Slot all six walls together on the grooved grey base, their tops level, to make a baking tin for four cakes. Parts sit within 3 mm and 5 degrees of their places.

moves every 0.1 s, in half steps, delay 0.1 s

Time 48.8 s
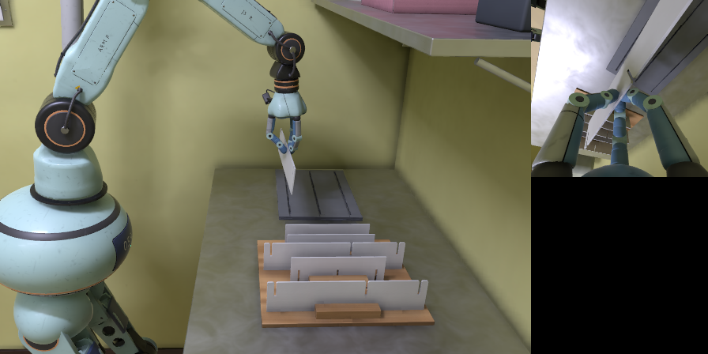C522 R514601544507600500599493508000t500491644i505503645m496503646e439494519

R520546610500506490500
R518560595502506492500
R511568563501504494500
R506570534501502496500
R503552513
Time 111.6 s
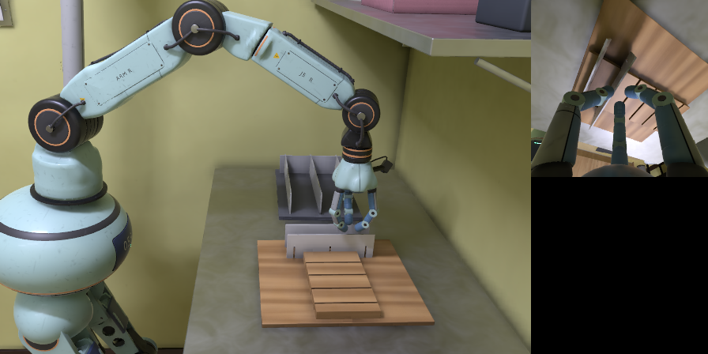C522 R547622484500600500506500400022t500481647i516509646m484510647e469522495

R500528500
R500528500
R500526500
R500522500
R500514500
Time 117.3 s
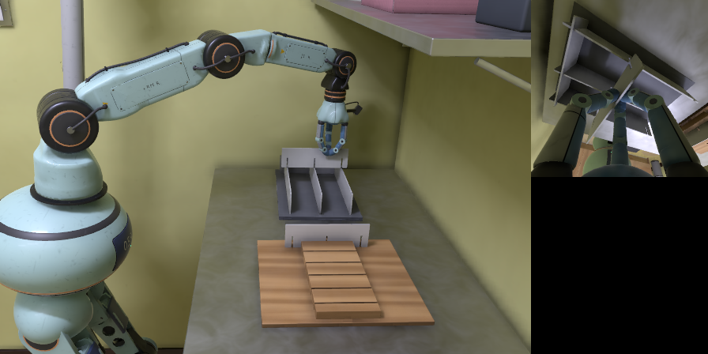C522 R545617583496600498502498400000t500491646i505504645m496504646e471543544

R500526500
R500524500
R500520500
R500514500
R500510500
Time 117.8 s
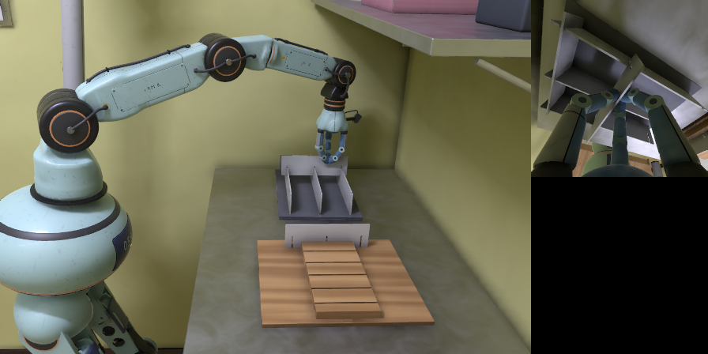C522 R545622583496600498502498400000t500491646i505504645m496504646e472544544

R500506500
R500504500
R500502500
R500504500
R500510500
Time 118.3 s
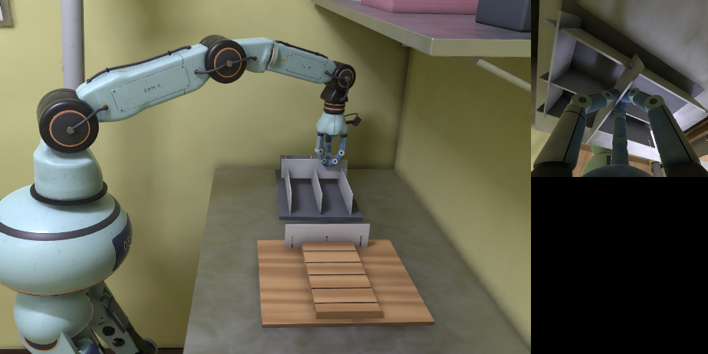C522 R545624583496600498502498400000t500491646i505504645m496504646e472545544

R500516500
R500520500
R500520500
R500518500
R498516500
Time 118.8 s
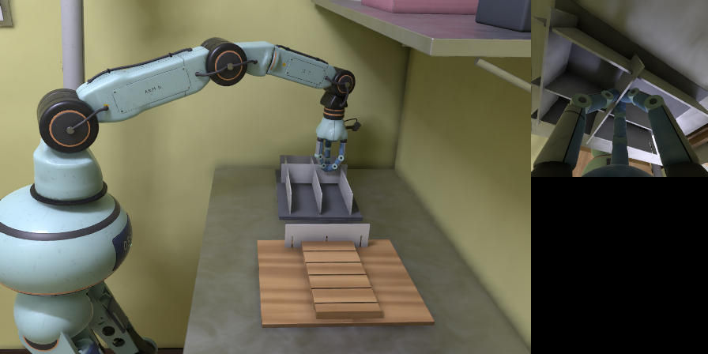C522 R545629583496600498502498400000t500491646i505504645m496504646e472547544

R500512500
R500506500
hold
hold
Rt500516491i481489486m519488485
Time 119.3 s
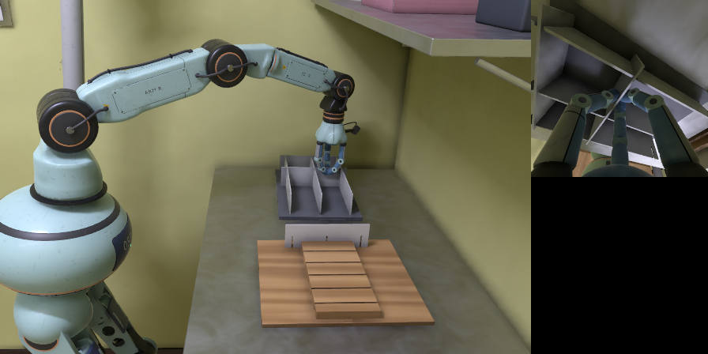C522 R545631583496600498502499400000t500491646i505504645m496504646e473548545

Rt500500501i499500500m501500500
R500506498t500498500i502501500m498501500
Rt500496500i503502500m497502500
R500504500t500493499i506503500m492504499
Rt500492500i506503501m493503500
Rt500496500i506502501m494502500
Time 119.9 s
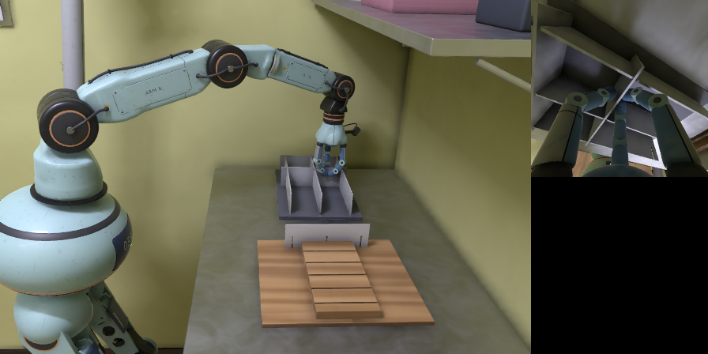C522 R545631583496600498502499400011t500484646i510507645m490507646e473548544

hold
R500498500t500501500
R500496498
R500490498
R500482498
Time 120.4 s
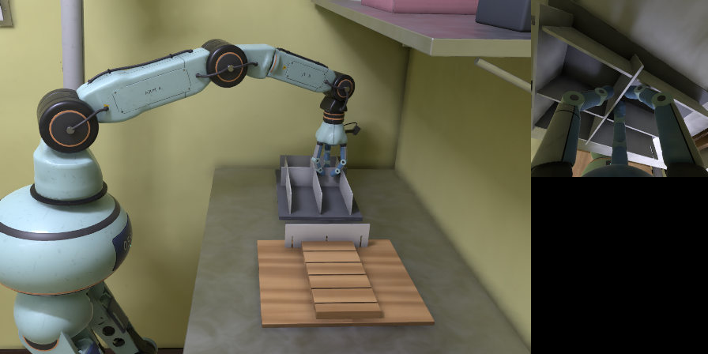C522 R545631582496600498502498400018t500482646i515508646m486508646e473548544

R500476500
R498470500
R498466500
R500464498
R500462482
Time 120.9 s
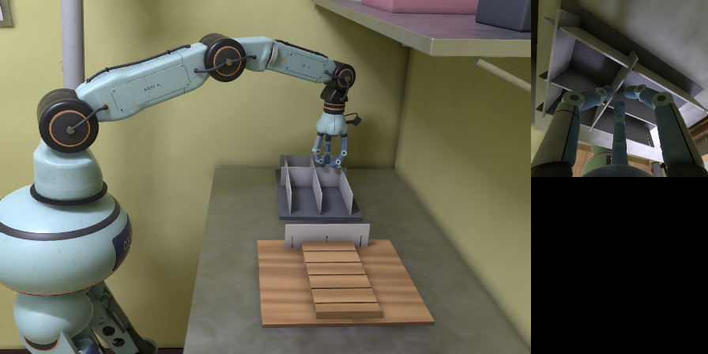C522 R545623582496600499502499400018t500482646i515508646m486508646e472544544

R500460451
R499466419500500498500
R500478393500498498500
R499488378
R501496372500498498500
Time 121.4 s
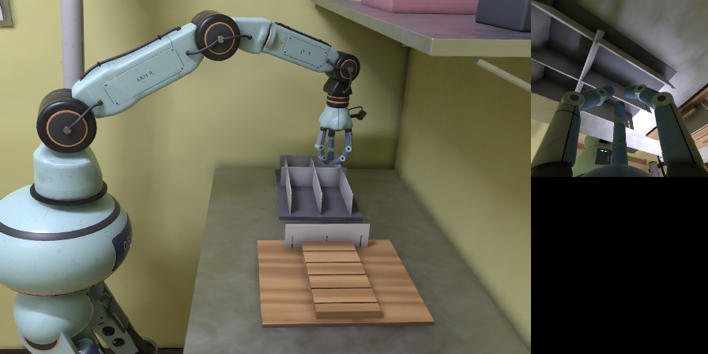C522 R545615563497600499503499400018t500482646i515508646m486508646e469531535

R500500374
R498500374500498498500
R500500374
R500500374499498498500
R500504374
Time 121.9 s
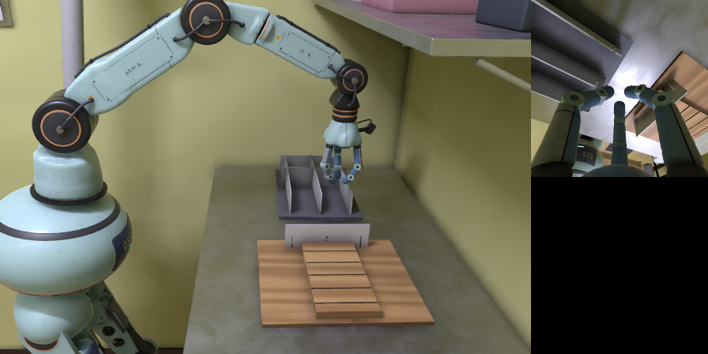C522 R546615528499600500505500400018t500482646i515508646m486508646e467520517

R499510378
R500518393500498500500
R499524413
R499526436
R500522459
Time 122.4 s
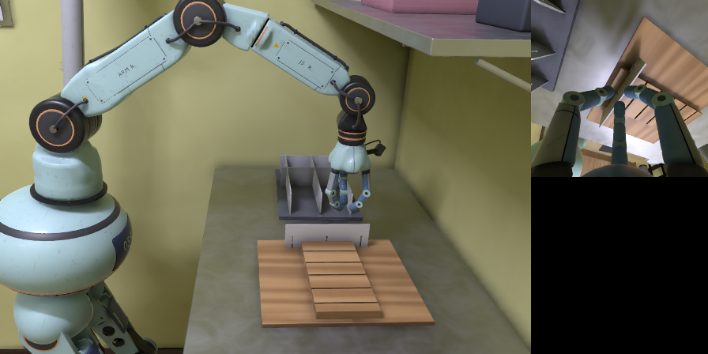C522 R546619499500600501506501400018t500482646i515508646m486508646e468519503

R501514480
R500506492
hold
hold
hold
R501512502t500497500i504502500m496502500
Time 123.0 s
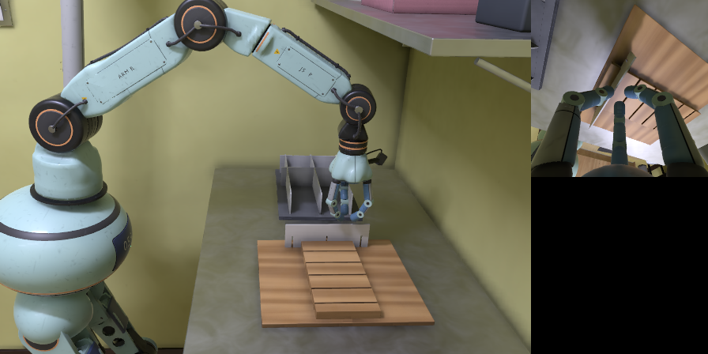C522 R546622495500600500506500400018t500482646i515508646m486508646e469521500

R501524502
R500530500
R500528500
R500528500
R500524500
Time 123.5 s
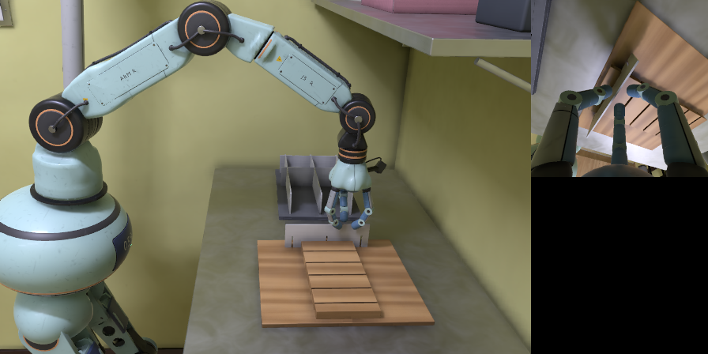C522 R546627495500600500506500400026t500479646i518510646m482510646e470523500

R500514500
hold
hold
Rt500504500i496498500m504498500
hold
Rt500504500i496498500
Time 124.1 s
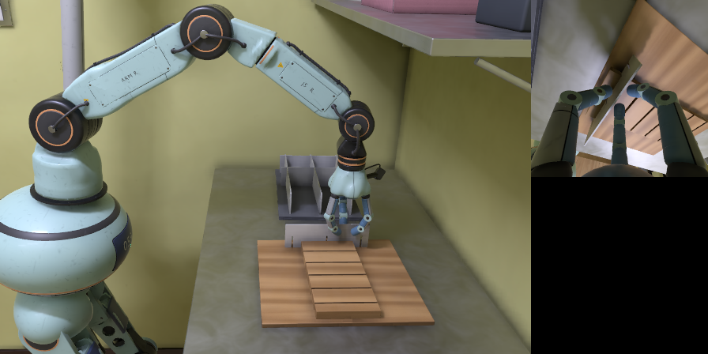C522 R546631495500600500506500400025t500480646i518510646m482510646e471525500

Rt500504500i496498500m504498500
Rt500504500i496498500
Rt500504500i496498500m504498500
Rt500504500i496498500m504498500
Rt500504500i496497500m504498500
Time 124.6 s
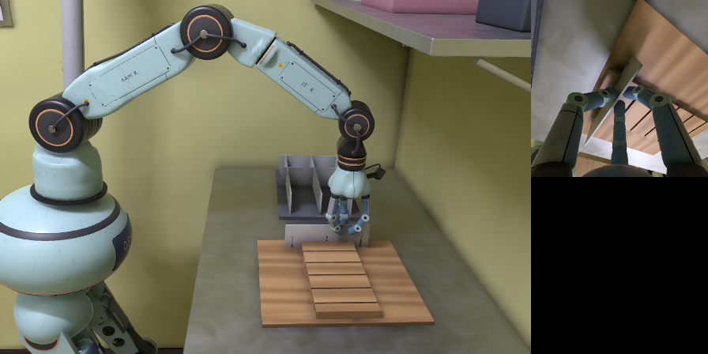C522 R546631495500600500506500400011t500487646i512507647m488507646e471525500

Rt500504500i496497500m504498500
Rt500499500i499500500m504497500
Rm504497500
Rm505496499
Rt500513493i485491490m514491490
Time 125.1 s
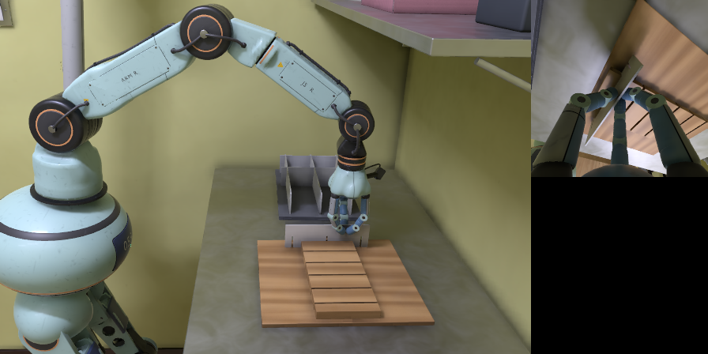C522 R546630495500600500506500400005t500488647i509506647m493505647e471525500

Rt500525485i472483477m526484477
R500498500t500532478i464479465m533480464
R500488500i466480466
R500474500
R500464500
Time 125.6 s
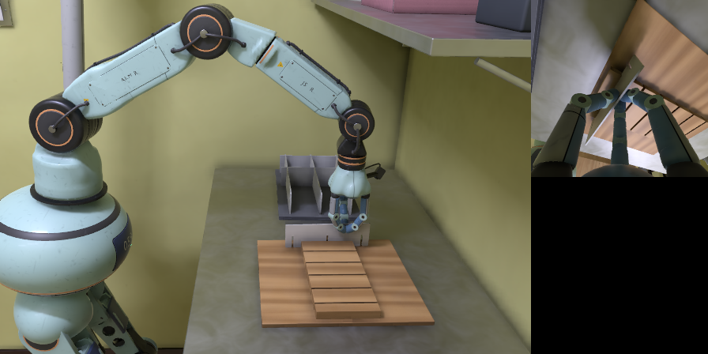C522 R546629495500600500506500400000t500491646i505504645m496503645e470523500

R500458500m532480466
R499446504
R501434515
R502432544
R500440574500502502500
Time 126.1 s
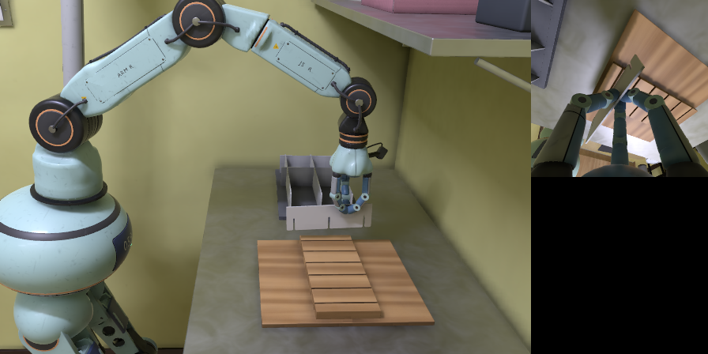C522 R547614498500600500506500400000t500491646i505504645m496504645e466517503

R502458599499502504500
R504484610499502506500
R503500612499502506500
R503506606499504504500
R501510589
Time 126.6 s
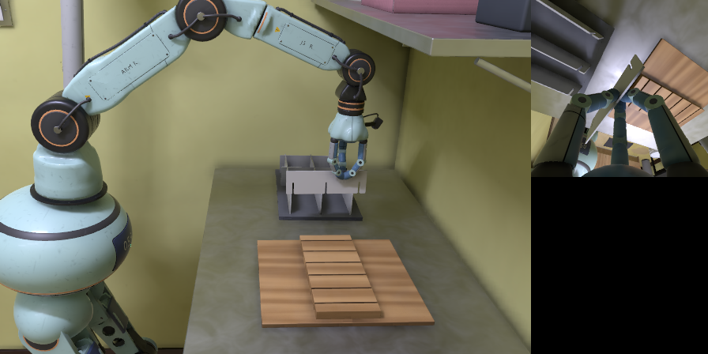C522 R547608526497600498504498400000t500491646i505504645m496504645e467519516

R500514568501502502500
R502516544
R501518521
R501510506
hold
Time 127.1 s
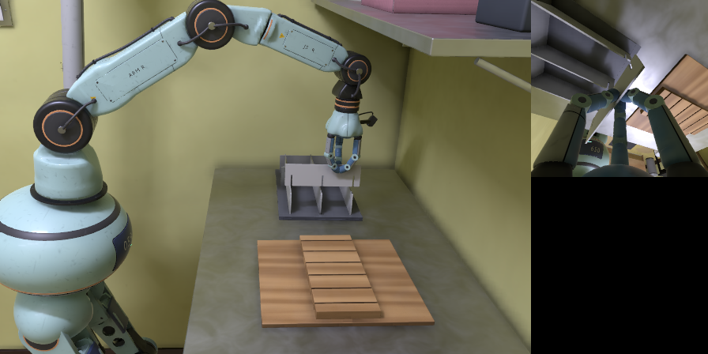C522 R547612539495600498503499400000t500491646i505504645m496504645e469523521

hold
R500500500
hold
R499506504
R501512506500498500500
R501512506
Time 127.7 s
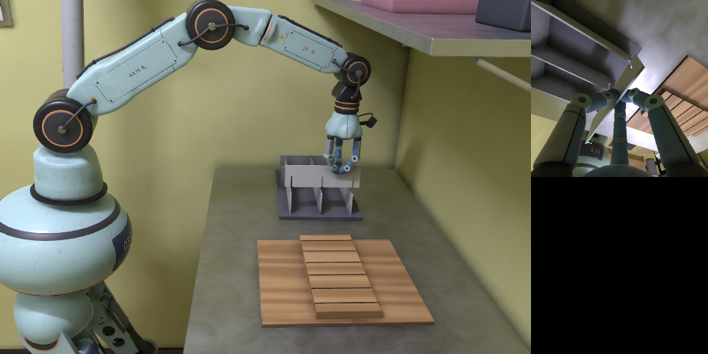C522 R546612539495600499503499400000t500491646i505504645m496504645e469523521

R499510506
R499508504
R500508500
R500510498
R500512500
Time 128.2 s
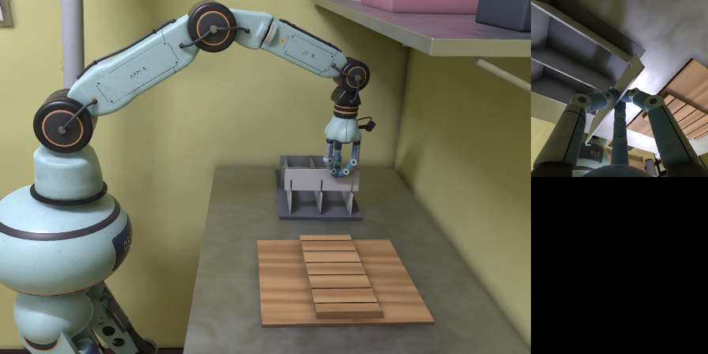C522 R546615540495600499504499400000t500491646i505504645m496504645e469524522

R500518500
R500524500
R498526500
R498524500
R500518500
